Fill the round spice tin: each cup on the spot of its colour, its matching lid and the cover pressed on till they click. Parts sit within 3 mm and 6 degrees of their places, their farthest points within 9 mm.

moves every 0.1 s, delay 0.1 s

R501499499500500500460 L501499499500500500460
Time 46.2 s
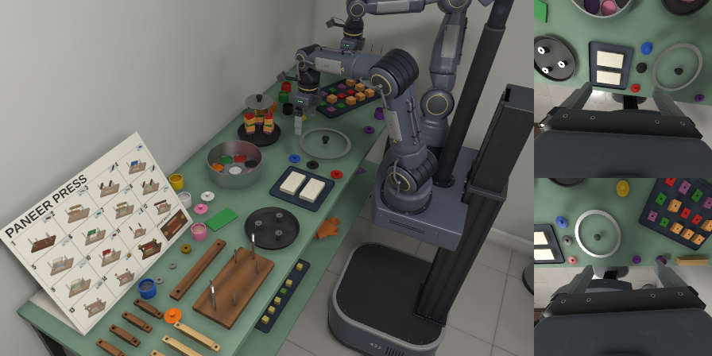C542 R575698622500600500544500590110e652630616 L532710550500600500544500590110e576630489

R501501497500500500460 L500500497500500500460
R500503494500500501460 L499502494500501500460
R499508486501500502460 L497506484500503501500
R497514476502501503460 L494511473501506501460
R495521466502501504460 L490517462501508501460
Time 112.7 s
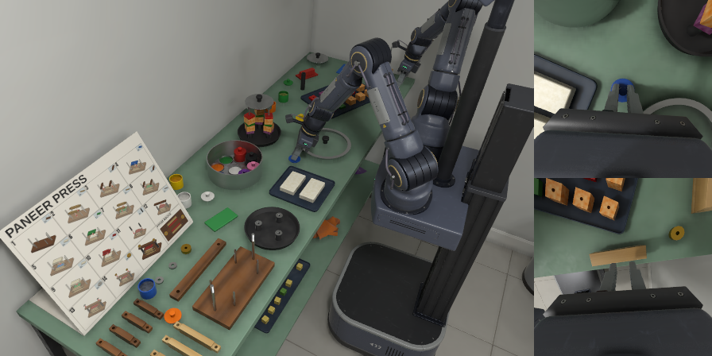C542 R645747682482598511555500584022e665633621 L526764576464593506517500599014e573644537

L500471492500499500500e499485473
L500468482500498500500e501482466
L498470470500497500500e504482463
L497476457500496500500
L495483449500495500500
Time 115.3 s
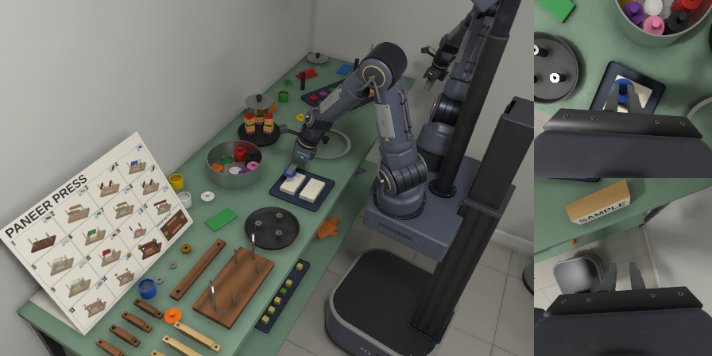C542 R674747665485598514571500570022e680633601 L520746536465593507520501598014e570629495

B490532423
B491530428
B492526436
B493522444
B494517458
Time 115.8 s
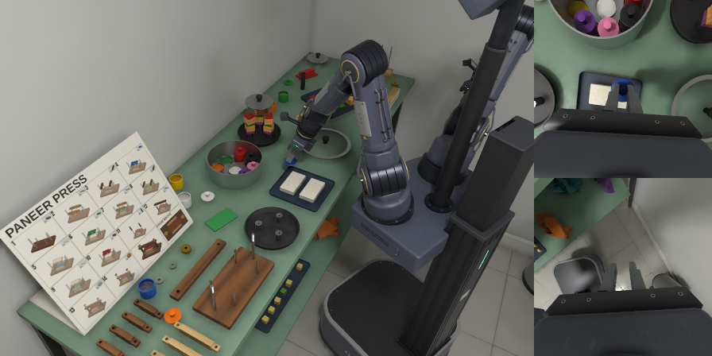C542 R704746636489598518587500549022e693634573 L521746552468593516545500590014e559629499

B496511472
B498506486
hold
hold
hold
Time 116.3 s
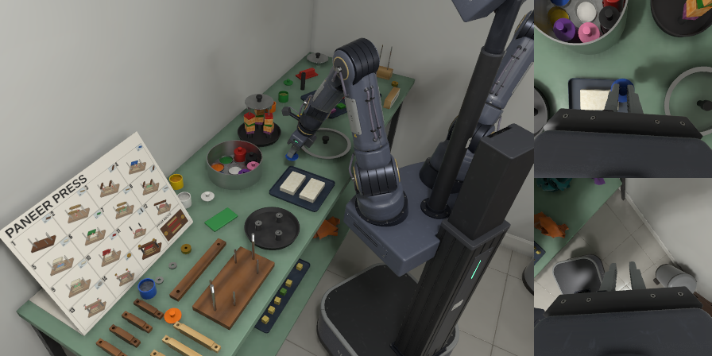C542 R712747625491598519591500541022e696634563 L523746557469593518552501585014e555629502

hold
L497499496
L494499491501499500500
L486498481501498500500
L478497471500496500500
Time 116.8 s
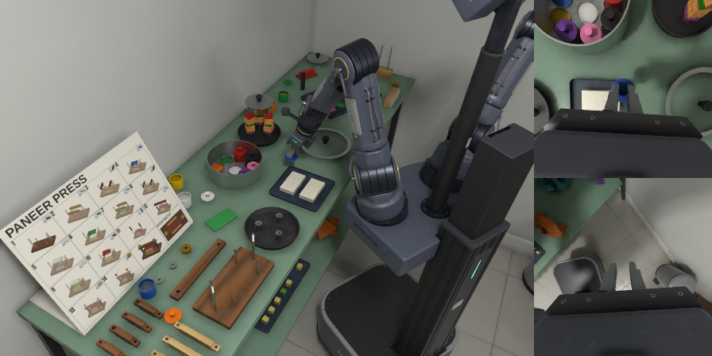C542 R712747625491598519591500541022e696634563 L521746556469593519552500585014e555629500

L470496462500495500500
L465496457500495500500
L463495453500494500500
L463495453500494500500
L463495453500494500500
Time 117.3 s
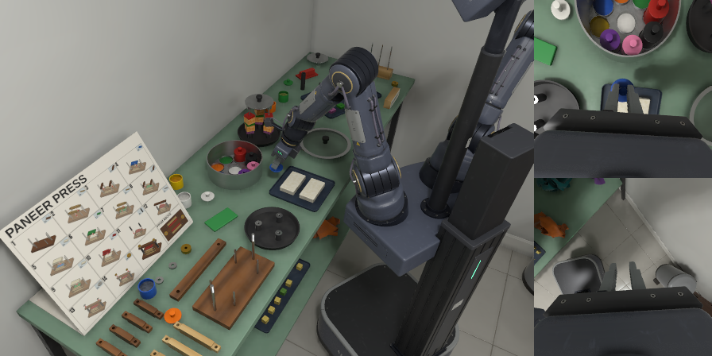C542 R712747625491598519591500541022e696634563 L506745537468593517545500589014e552629486

L462496453499494500500
L462496453499494500500
L463495455500495501500
L463495454500495501500
L463495453500495500500
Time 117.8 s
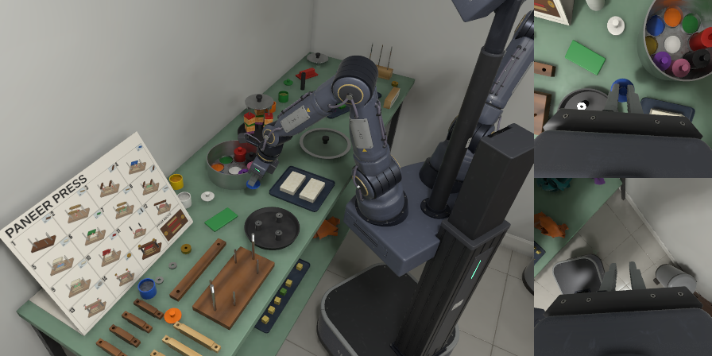C542 R712747625491598519591500541022e696634563 L487742513467593513535499594014e551630478

L463497454499495500500
L462498453499494500500
L463500454500494500500
L463501454500495501500
L463503454500495501500
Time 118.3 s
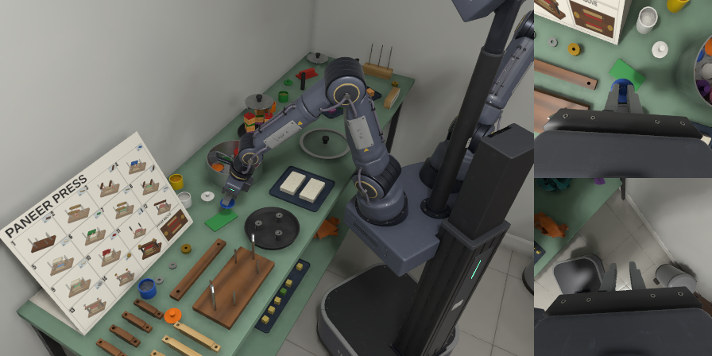C542 R712747625491598519591500541022e696634563 L468741489466594509525500597014e545632480

L464504454500494500500
L463504453500494500500
L463504453500494501500
L463504454500495501500
L463504454500494500500
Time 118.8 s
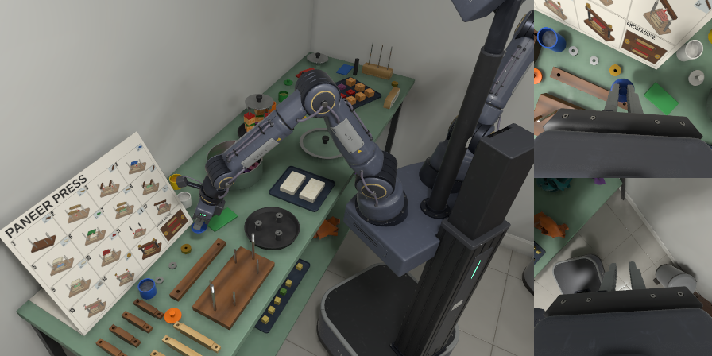C542 R712746625491598519591500541022e696634563 L449743466465593506516500599014e529641481

L464504454500494500500
L464504454499494501500
L463504453499494501500
L465504456500495501500
L469503460500495501500
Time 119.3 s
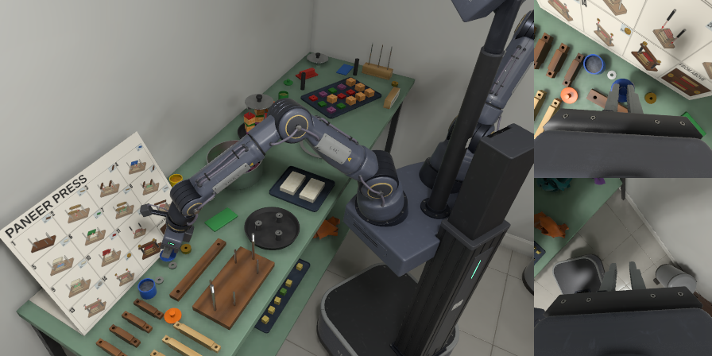C542 R712746625491598519591500541022e696634563 L430746442465594502506500600014e513658475

L474501467500496501500
L482500478
L491500488500498501500
L497499496
L500498499
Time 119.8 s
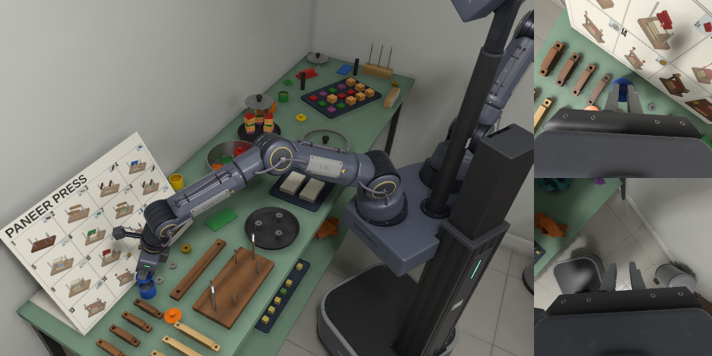C542 R711746625491598519591500541022e696634563 L418747427464593500500499600014e505674466

hold
hold
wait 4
L501499501
hold
hold
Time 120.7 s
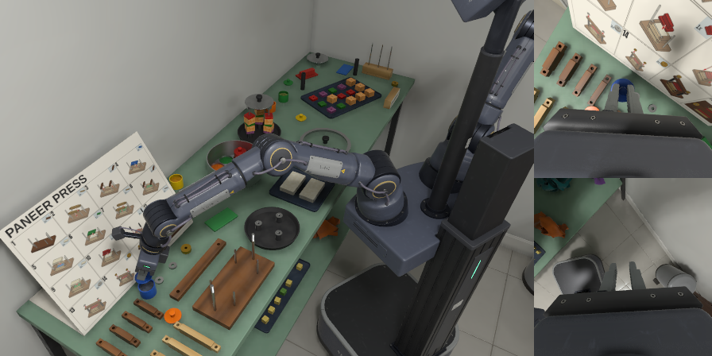C542 R711746625491598519591500541022e696634563 L418747427464593500499500600014e505674466

hold
L501506500
L501513500
L501517500
L501515500499501500500
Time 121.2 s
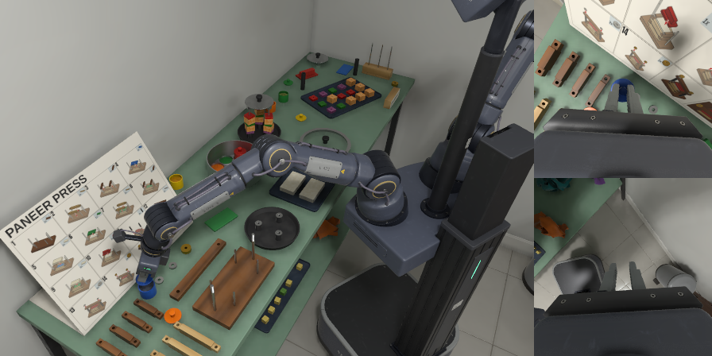C542 R712746625491598519591500541022e696634563 L418751427464593500499500600014e505675466

L502512500
L501510500500500500500
L502510500
L502511500
L502512500
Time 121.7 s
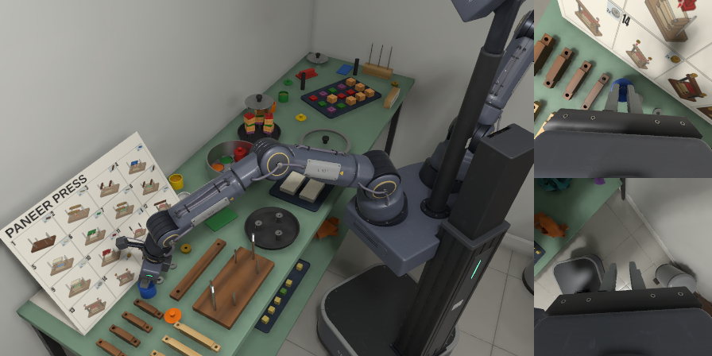C542 R712746625491598519591500541022e696634563 L418757427464593500499500600014e504678466

L503518501
L503522501
L504525501
L504525501
hold
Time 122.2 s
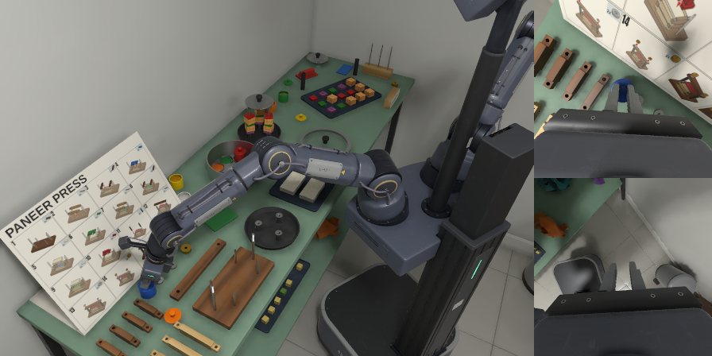C542 R712747625491598519591501541022e696633563 L418757427461592499499501600014e504677466

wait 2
L504521501
L504515501
L504502501
L505486503
L505468508
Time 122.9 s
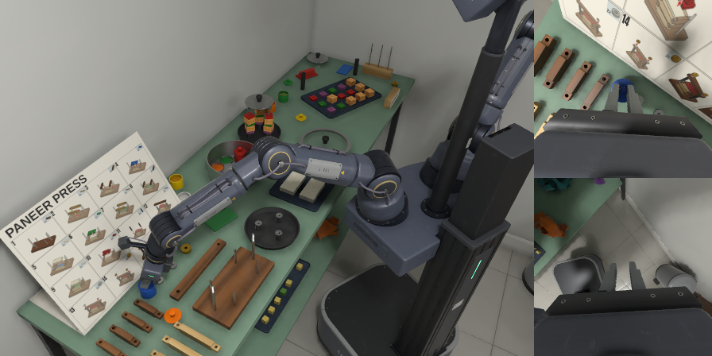C542 R712747625491598519591500541022e696634563 L419757427462593499499501600014e504677466

L505455514e509473515
L509459526
L513469538
L516476547
L517480550
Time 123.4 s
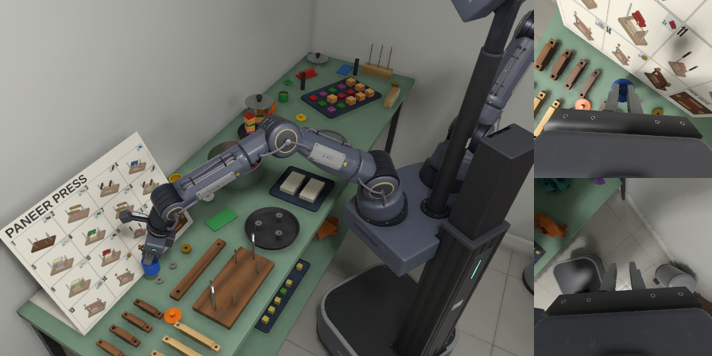C542 R712746625491598519591500541022e696633563 L422740438464593500499500600014e509663474

L518481552
L518482552
L518482553
L517482553
L517483552
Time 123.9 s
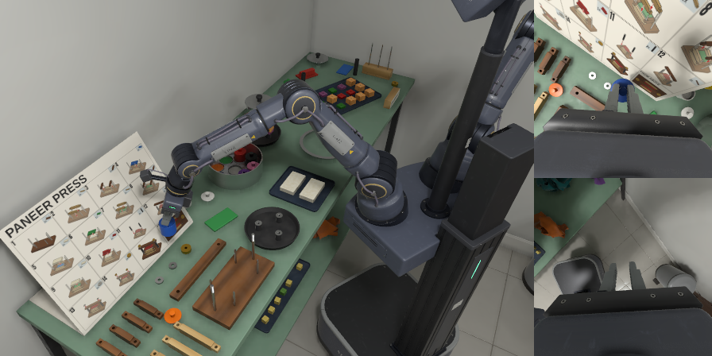C542 R712746625491598519591500541022e696633563 L431731465464593500499500600014e521647487

L517485552
L518491552
L518496552
L518502554
L518507554
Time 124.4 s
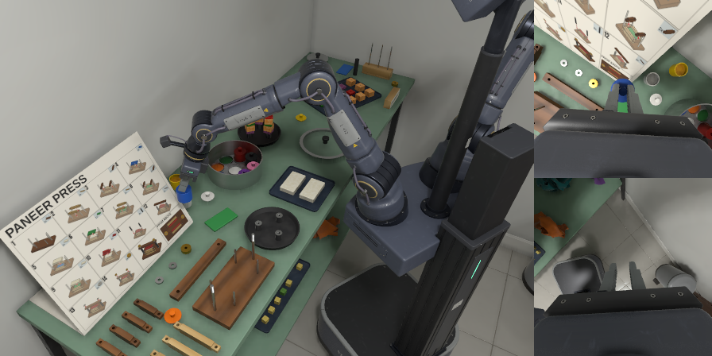C542 R712746625491598519591500541022e696633563 L439725492464593500499500600014e532639495

L518510554
L518511553
L517511552
L518511553e508505532
L518510553e508506533
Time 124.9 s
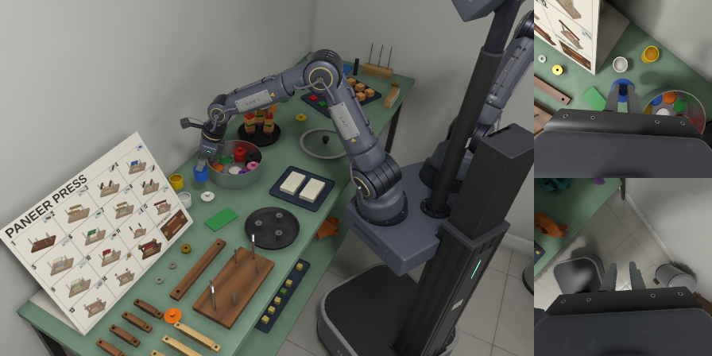C542 R712746625491598519591500541022e696633563 L448730520464593500499500600014e537638506

L518510552
L515509544
L512508536
L508504523
L504502512
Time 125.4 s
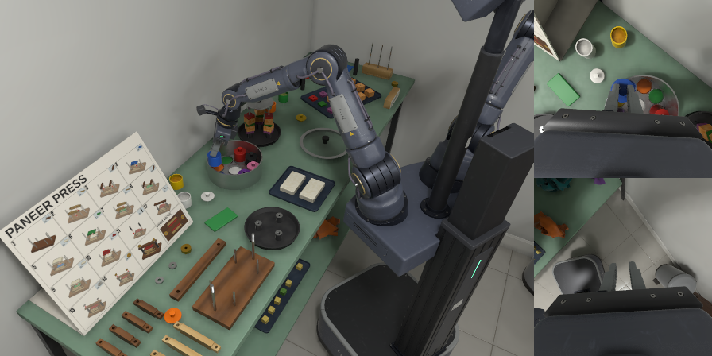C542 R712747625491598519591500541022e696633563 L456735545464593499499500600014e541641521

L501500504
hold
hold
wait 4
L500500498
hold
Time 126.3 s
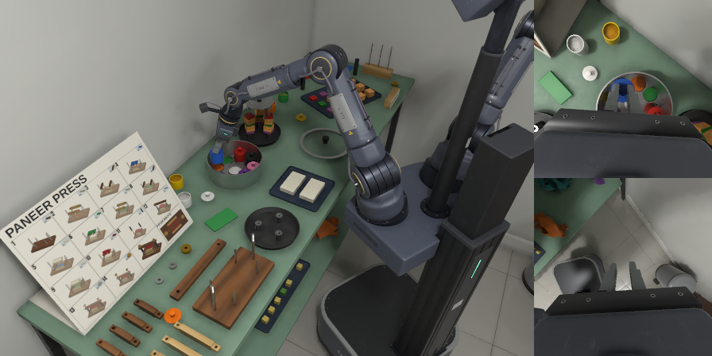C542 R712747625491598519591500541022e696633563 L457736548464593500499500600014e541642523

hold
hold
L501508499
L501517499
L500527499
L500530499
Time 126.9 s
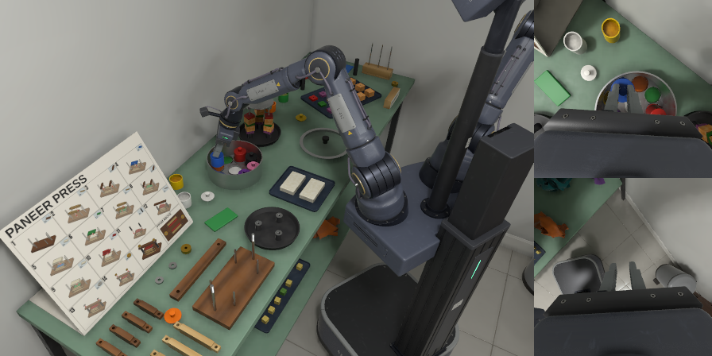C542 R712747625491598519591500541022e696633563 L457741548464593500499500600014e540643524

L501530499
L501525499
L501518499
L501513499
L500508499
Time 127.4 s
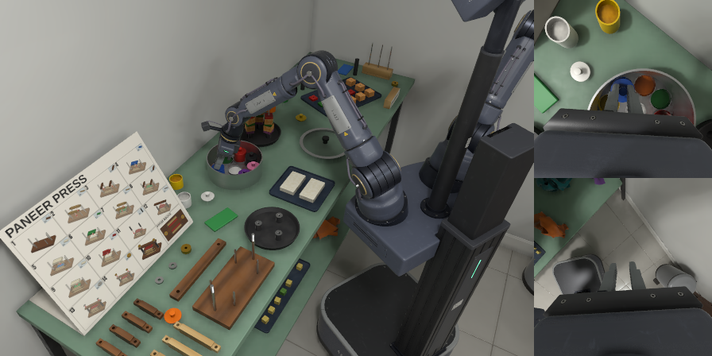C542 R712747625491598519591500541022e696633563 L457754548464593500500500600014e535649528

L500506499
hold
hold
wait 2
L500501499500500499510
L500501499500500499508
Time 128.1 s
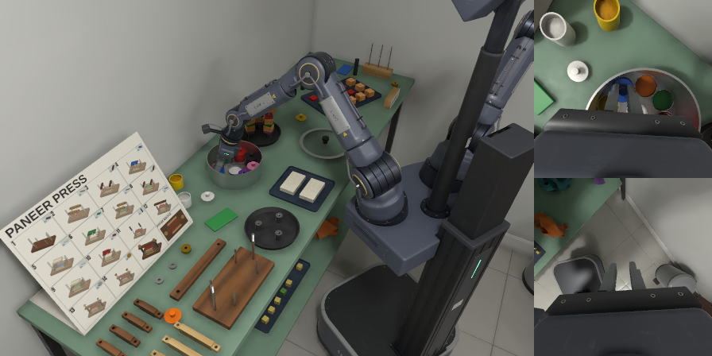C542 R712747625491598519591500541022e696633563 L457756548464593500499500600014e535650529

hold
L500501499500500500500
hold
hold
hold
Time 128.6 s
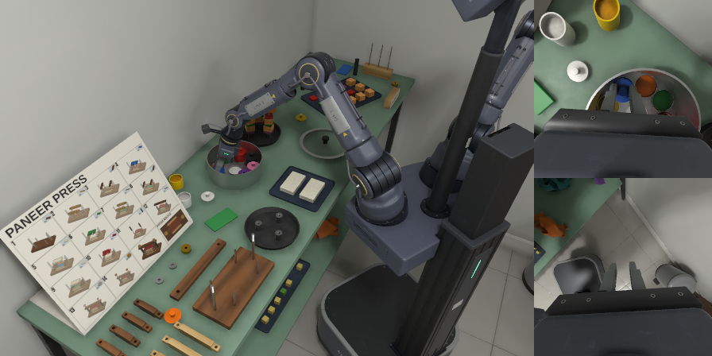C542 R712747625491598519591500541022e696633563 L457756548464593500499500600022e534651529

hold
L500497499
L501491499500500500504
L501479499
L502469500
L506464505500502500500
L514466511500504499500
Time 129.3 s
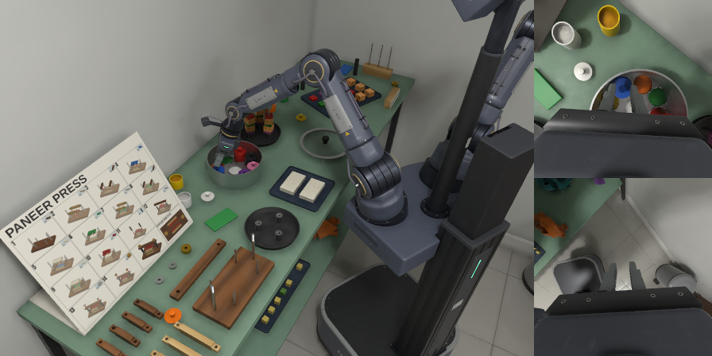C542 R712747625491598519591500541022e696633563 L458747548464593500500500600026e537647527

L524475519500506499500
L533486526500508499500
L540495532500510498500
L544499535500511498500
L545501535500511498500
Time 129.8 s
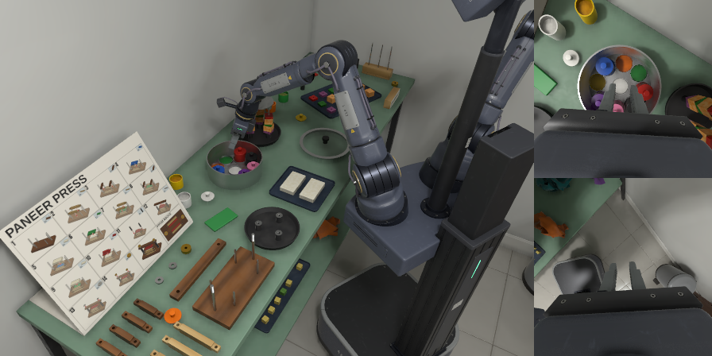C542 R712747625491598519591500541022e696633563 L473738561467594504513500599026e547640525

L544501535500511498500
L544501535499511498500
L545501535499511498500
L544501537500511497500
L541502537500511497500
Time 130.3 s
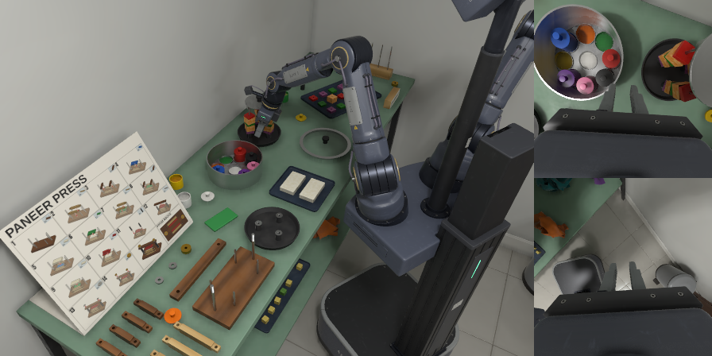C542 R712747625491598519591500541022e696633563 L496739580471595509533501595026e557638528

L537504539499511498500
L534507542499511498500
L531509546499511498500e509516526
L528510546500511498500e507519527
L528511548500512498500
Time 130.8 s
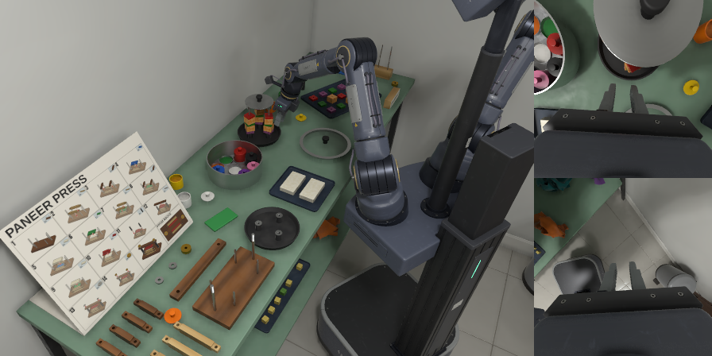C542 R712747625491598519591500541022e696633563 L514742602477596513550501586026e562643537

L526511547500511498500
L526511547499511498500
L526512547499511498500
L526511547499511499500
L526511546500511499500
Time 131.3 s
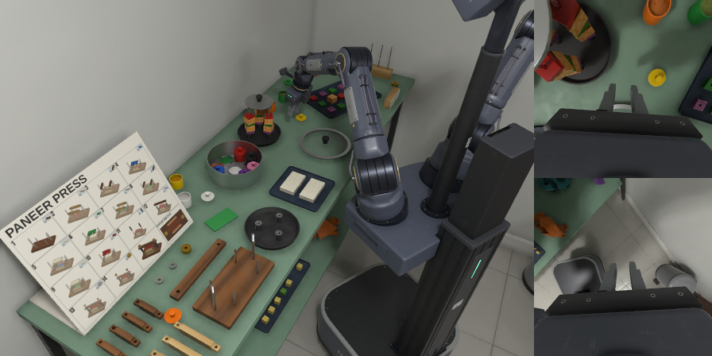C542 R712747625491598519591500541022e696633563 L528749627483597515567500575026e564656552

L522509538500509499500
L516507530500507499500
L511504520500505499500
L506502510500503499500
L502500503
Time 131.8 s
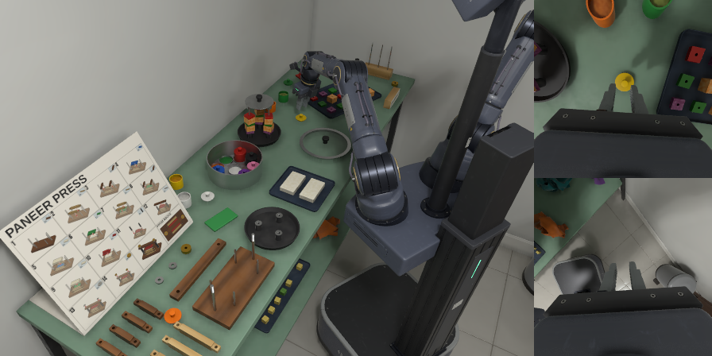C542 R712747625491598519591500541022e696633563 L537753644486598515576500565026e566672562

hold
hold
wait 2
L499506499
L498514500
L498521500
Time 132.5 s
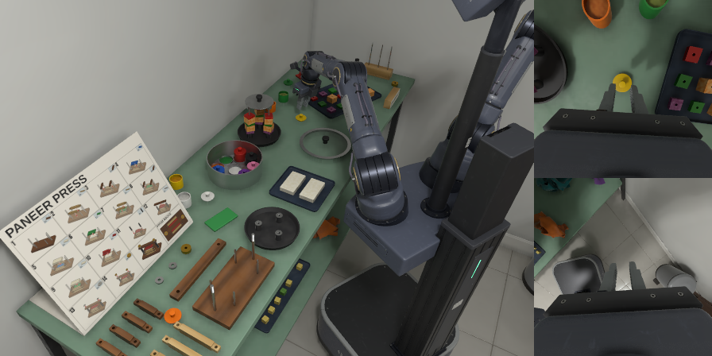C542 R712747625491598519591500541022e696633563 L537754645487598516576500565026e565674563

L499522499
L499520498
L499515499501500500474
L500509499
L500504499
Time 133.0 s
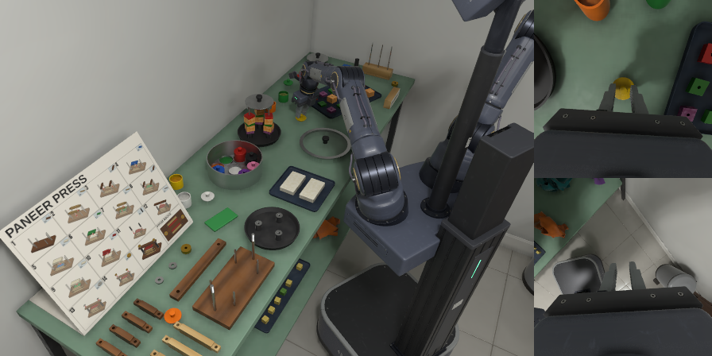C542 R712747625491598519591500541022e696633563 L536764645487598516576500565026e565679565

hold
hold
hold
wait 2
L500495498
L500490498
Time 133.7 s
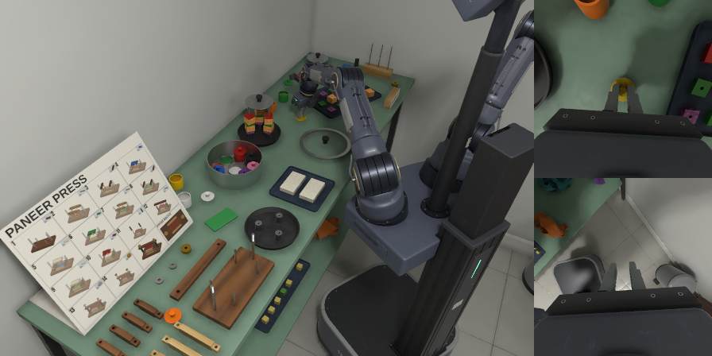C542 R712747625491598519591500541022e696633563 L536765645487598516576500565014e565679565

L499478496
L498469491500499500500
L496464481500498500500
L493466469500497500500
L490471457500496500500
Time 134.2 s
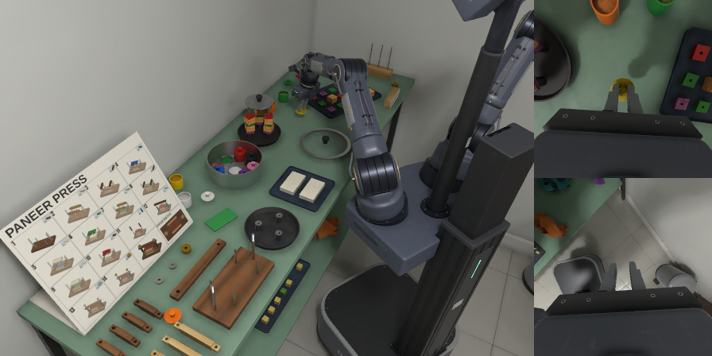C542 R712747625491598519591500541022e696633563 L536752640486598516575500566014e565670561

L489476449499495500500
L488478445499495500500
L487479443499495500500e502462463
L486480443500495500500
L485482445500495500500
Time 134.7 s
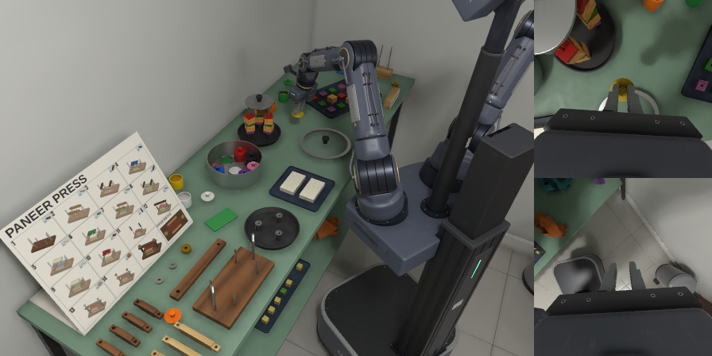C542 R712747625491598519591500541022e696633563 L530740614485598515569500572014e565647543

L479485448500495500500
L472490451499495500500
L464494454499495500500
L460497457499495500500
L456499457500495500500
